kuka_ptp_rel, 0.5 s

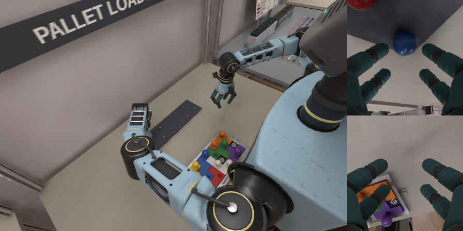R joints 78 72 -91 127 -101 82 -14, 375 -258 1009, 0 0 -100, -35 -94 0, 40, tips 19 -28 131, 19 28 131, -19 28 131, -19 -28 131. L joints 74 8 -104 47 -99 92 -109, 523 166 905, -21 37 -90, -87 -49 0, 38, tips 18 27 131, 19 -27 131, -19 -27 131, -19 27 131. Torso joints 812. Base. Camera 92 326 1651, 49 -43 -76, -73 -68 -8

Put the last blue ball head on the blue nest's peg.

R: GRIP(39.7)
L: PTP_REL {A1 -0.58, A2 -0.29, A3 -0.16, A4 -0.91, A5 -0.18, A6 -0.59, A7 -0.39}
L: GRIP(32.4)
L: SET_thumb({thumb_x 0.0, thumb_y -4.9, thumb_z 0.0})
L: SET_index({index_x 0.0, index_y 4.8, index_z 0.0})
L: SET_middle({middle_x 0.0, middle_y 4.8, middle_z 0.0})
L: SET_ring({ring_x 0.0, ring_y -4.8, ring_z 0.0})
